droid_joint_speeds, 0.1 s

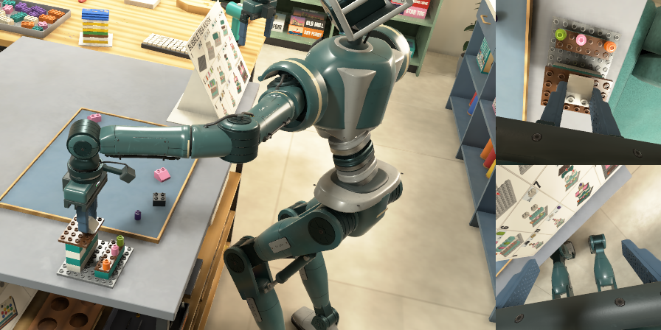R joints 115 26 -91 98 -66 96 -106, 411 -67 249, 0 0 -100, 0 -100 0, 110. L joints 69 113 -77 64 -80 88 -17, 139 757 118, 0 -1 -100, -51 86 -1, 30. Torso joints 316. Base. Camera -687 1328 979, 49 -66 -57, -74 -66 13

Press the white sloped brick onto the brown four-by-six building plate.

[0.00, 0.00, 0.00, 0.00, 0.00, 0.00, 0.00, 0.00, 0.01, 0.01, -0.04, 0.06, 0.00, -0.08, 0.01, 0.83, 0.000, 0.000, 0.000, 0.00]
